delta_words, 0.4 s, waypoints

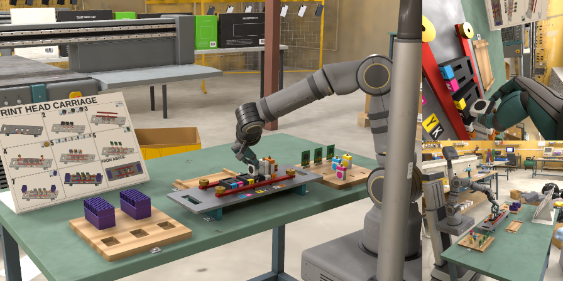R 108 461 1448, 46 82 33, -60 1 80, 15, tips 14 19 104, 13 55 105, 6 38 53. Base. Camera 1390, 0 26 97, 100 1 0

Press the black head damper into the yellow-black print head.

R down 4 near 1 tipaway 0 close 15t503527490i504475489m500500500 B500500500
